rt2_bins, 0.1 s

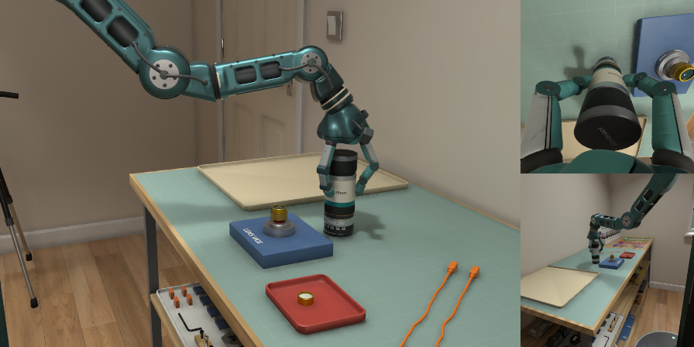R 501 -366 100, -1 1 -100, -56 83 1, 52, tips 0 -34 152, 30 17 152, -29 17 152. Base. Camera -373 -1033 447, 67 68 -28, 71 -70 0

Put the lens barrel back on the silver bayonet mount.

0 128 128 141 128 128 128 192 128 128 128 128 128 128 128 128 128 128 128 128
